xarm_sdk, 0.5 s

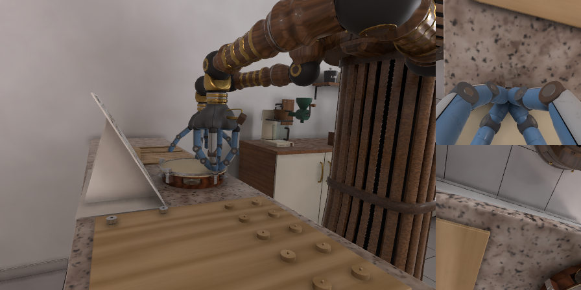R 497 -342 910, 1 3 -100, 45 89 3, 195, tips 0 -137 159, 138 0 162, 0 138 162, -138 0 162. L 576 -22 942, -1 0 -100, 53 85 0, 4, tips 0 12 176, 12 0 176, 0 -12 176, -13 0 176. Base. Camera 864 655 1121, -39 -91 -16, -92 39 3
right.set_servo_cartesian([497.3, -341.8, 910.2, 178.0, -0.1, 153.0])
right.set_gripper_position(850)
right.move_thumb(0.0, -137.1, 158.9)
right.move_index(138.2, -0.1, 162.0)
right.move_middle(-0.2, 137.9, 161.6)
right.move_ring(-137.9, 0.1, 161.8)
left.set_servo_cartesian([575.7, -22.5, 942.4, -179.9, -0.4, 148.0])
left.set_gripper_position(17)
left.move_thumb(0.0, 11.7, 176.0)
left.move_index(12.3, 0.0, 176.0)
left.move_middle(0.0, -11.7, 176.2)
left.move_ring(-12.7, 0.3, 175.5)
base.move(0.0, 0.0, 0.0)

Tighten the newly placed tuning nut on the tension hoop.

right.set_servo_cartesian([496.6, -342.8, 906.2, 180.0, -0.2, 153.0])
right.move_thumb(0.0, -137.7, 158.8)
right.move_index(138.5, -0.1, 161.7)
right.move_middle(0.7, 131.4, 165.9)
right.move_ring(-138.5, 0.1, 162.2)
left.set_servo_cartesian([575.8, -22.7, 939.4, -179.9, 0.0, 94.5])
left.set_gripper_position(1)
left.move_thumb(0.0, 9.0, 174.3)
left.move_index(5.4, -0.1, 172.3)
left.move_middle(0.5, -4.3, 172.0)
left.move_ring(-6.8, 0.1, 172.3)
base.move(0.2, -0.1, 0.0)
